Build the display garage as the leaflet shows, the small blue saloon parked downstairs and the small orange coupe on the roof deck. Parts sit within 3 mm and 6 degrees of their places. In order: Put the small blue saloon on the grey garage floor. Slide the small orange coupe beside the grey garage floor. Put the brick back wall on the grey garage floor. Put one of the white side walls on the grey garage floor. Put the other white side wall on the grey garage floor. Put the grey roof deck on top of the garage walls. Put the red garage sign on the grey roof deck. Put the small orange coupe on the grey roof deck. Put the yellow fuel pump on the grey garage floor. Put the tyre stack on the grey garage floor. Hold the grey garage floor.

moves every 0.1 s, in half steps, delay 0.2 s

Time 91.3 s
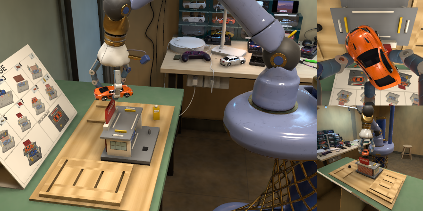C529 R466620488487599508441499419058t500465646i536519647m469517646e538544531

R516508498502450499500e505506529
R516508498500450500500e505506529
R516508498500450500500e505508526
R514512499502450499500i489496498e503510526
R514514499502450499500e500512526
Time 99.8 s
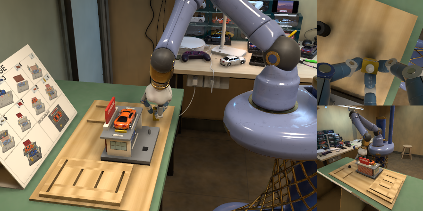C529 R499662524493593537594519472014t500481646i513511645m493504642e540556557

R503458490500498500500
R500434474502486499500
R498424458502474499500e525462483
R495438448501464502500i495488496e515474483
R494460444501456502500e505486484
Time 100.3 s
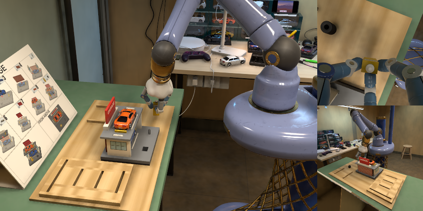C529 R499653521491593536595518476014t500480646i513511646m493504642e543551555

R493480442502452499500e493494485
R494492444502452499500e487502487
R494500447500454500500
R492506448500452500500
R492510448500452500500
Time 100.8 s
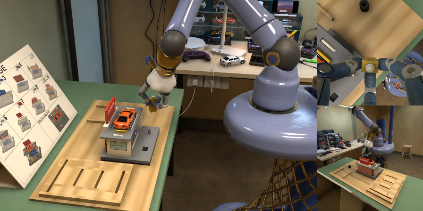C529 R497644507478592532597518514014t500480646i515510646m493504642e544547551

R492512448500452500500
R493512449501452502500e481518495
R492512448501452502500e479522496
R491512449500452500500
R492514451500452500500
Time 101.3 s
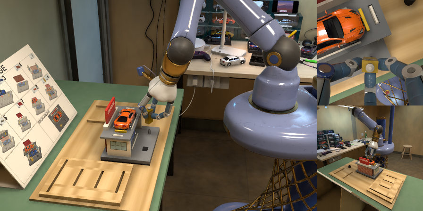C529 R495646493466592520582518554014t500480646i515510647m493504642e539550548

R492518451500454500500
R493524452500456500500
R494530464500466500500e476528498
R497532480498480501500e478528502
R498522491498490501500
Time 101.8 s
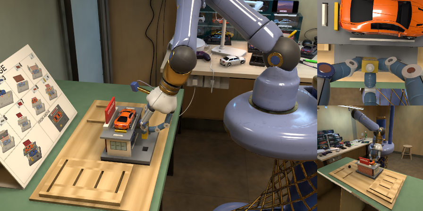C529 R493651479461592506552517584014t500480646i515510647m493504642e534555546

hold
Ri494488494
hold
hold
hold
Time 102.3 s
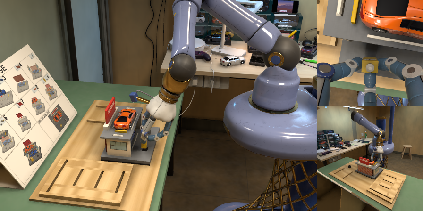C529 R492656476461592502544517588014t500480646i515510646m493504642e531559546

R500500500499504498500
R500502500499508498500
R500504500499510498500
R502504499499510498500
R502504499499510498500
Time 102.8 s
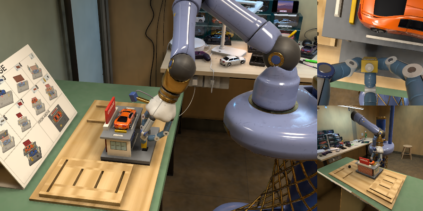C529 R492656476461592502546517587015t500480646i515509646m493504642e530559545

R502504499499508498500
R502508499499506498500
R502512499499506498500
R502516499
R500516500
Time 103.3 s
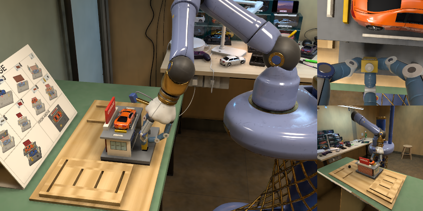C529 R493657476463593504553518583015t500480646i515509646m493504642e529560544

R500510500
hold
hold
Rt500506498i494493497
Rt500502499i498497499
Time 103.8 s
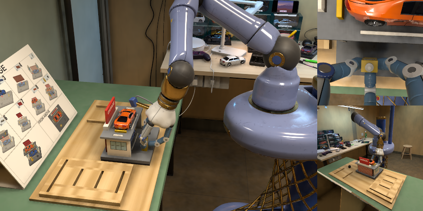C529 R493660476463593504555518582015t500480646i515509646m493504642e528562543

Rt500499500i501500500
Rt500499500i501500500m499501500
Rt500498500i502500500m498501501
Rt500498500i502501500m497502501
Rt500495500i505502500m493504502
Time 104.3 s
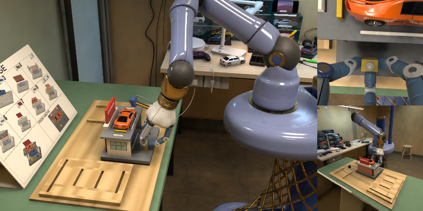C529 R493660476463593504554518582017t500479646i517510647m493504642e528562543

Rm490506503
Rt500498500m490506503
Ri502501500m492504502
Rm495503501
Rm497502501
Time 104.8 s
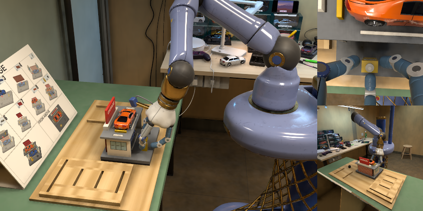C529 R493660476463593504554518582031t500474647i521512647m484510645e528562543

Rm498501501
hold
hold
R503480500t500498500i502501500m497501500e508492507
R507456502e521478514
R506430518495504504500m498501500e543460532
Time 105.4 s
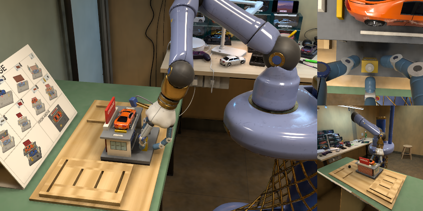C529 R493660476463593504554518582035t500474647i522513647m478513647e528562543

R503418536488508507500e567454557
R494426563479512512500e586466585
R486446582474514515500e598488603
R478466596471516518500e603512612
R476478602468518520500e607534612
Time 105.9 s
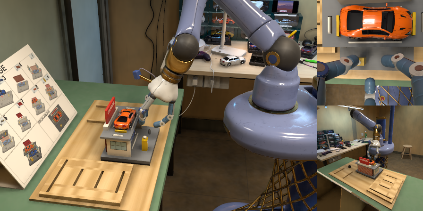C529 R493642485457590497558530576040t500472647i524514647m476514647e541553555

R474490604466518521500e608550603
R474498607466518521500e608564593
R473504605468518520500e604576581
R473508602468518520500e597584566
R473520602468518520500e592596555
